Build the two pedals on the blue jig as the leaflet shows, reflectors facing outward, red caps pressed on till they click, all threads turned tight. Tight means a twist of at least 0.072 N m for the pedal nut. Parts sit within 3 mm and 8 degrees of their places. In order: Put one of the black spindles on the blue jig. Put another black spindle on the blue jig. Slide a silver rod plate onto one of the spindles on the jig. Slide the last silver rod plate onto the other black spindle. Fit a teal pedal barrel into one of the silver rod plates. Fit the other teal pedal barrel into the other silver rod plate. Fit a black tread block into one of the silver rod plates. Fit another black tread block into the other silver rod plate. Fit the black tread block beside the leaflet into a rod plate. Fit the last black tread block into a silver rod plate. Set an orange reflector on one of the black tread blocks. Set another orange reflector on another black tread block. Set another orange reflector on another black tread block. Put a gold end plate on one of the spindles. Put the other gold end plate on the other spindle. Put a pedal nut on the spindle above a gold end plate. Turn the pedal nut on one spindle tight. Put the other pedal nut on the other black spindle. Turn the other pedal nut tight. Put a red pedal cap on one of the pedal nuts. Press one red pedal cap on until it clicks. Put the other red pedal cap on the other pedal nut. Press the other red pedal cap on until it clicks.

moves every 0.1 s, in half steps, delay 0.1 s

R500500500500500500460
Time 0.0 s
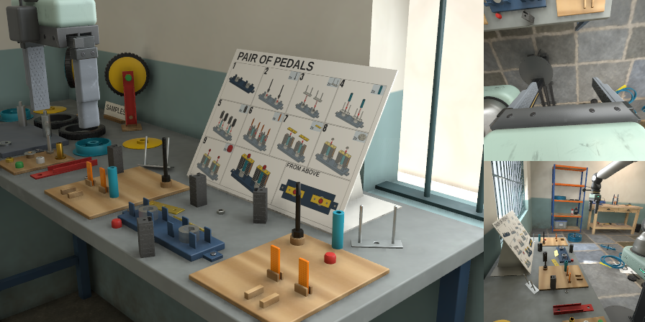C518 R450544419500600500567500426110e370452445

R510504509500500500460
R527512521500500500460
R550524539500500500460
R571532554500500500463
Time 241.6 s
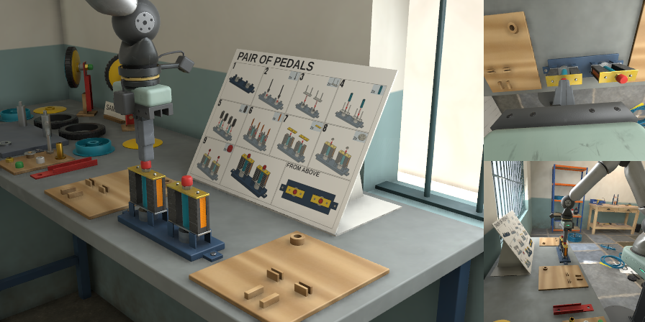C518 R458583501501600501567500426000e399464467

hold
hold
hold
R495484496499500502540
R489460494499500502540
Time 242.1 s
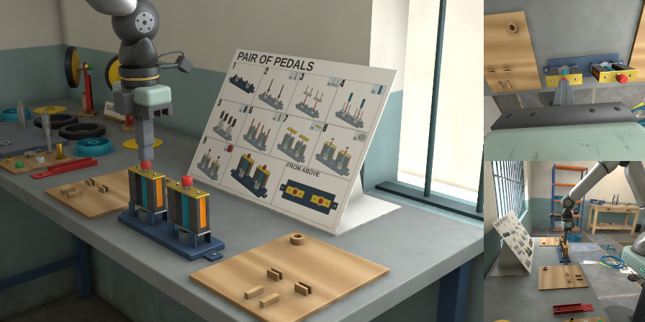C518 R458582501500600500567500426015e399463466

R474434490500500500536
R456422482
R445418476
R439422474
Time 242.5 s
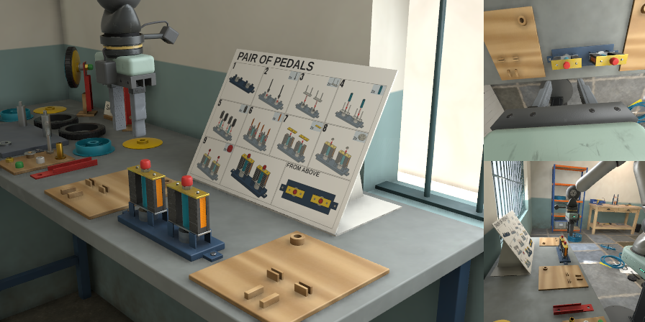C518 R449565497500600501567500426051e383455462

R443436475
R452452478
R464470487
R478484491
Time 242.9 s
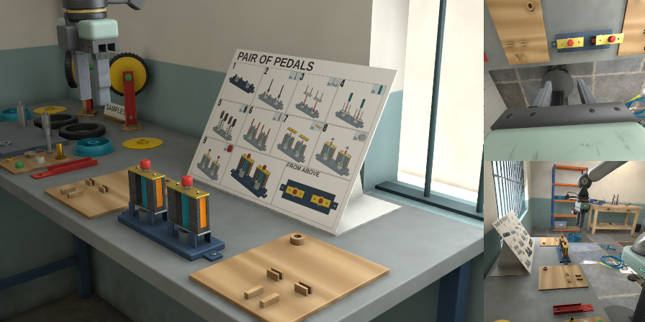C518 R438554493500600501567500426051e367450459

R489494494
hold
hold
hold
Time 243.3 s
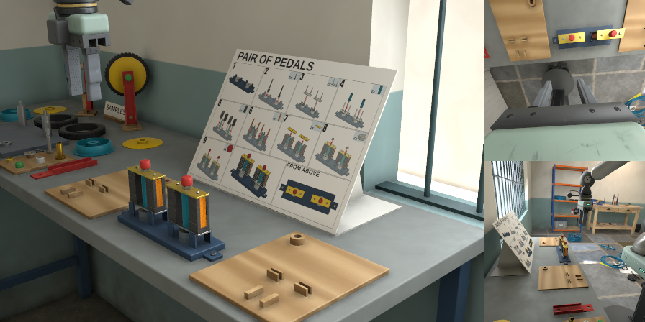C518 R437553492500600501567500426051e365450459

hold
hold
hold
hold
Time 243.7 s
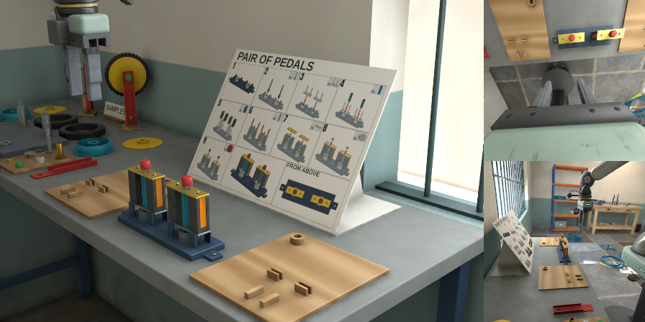C518 R437553492500600501567500426051e365450459

hold
hold
hold
hold
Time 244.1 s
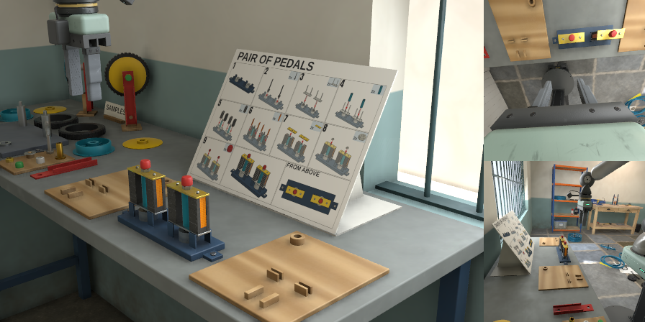C518 R437553492500600501567500426051e365450459

done
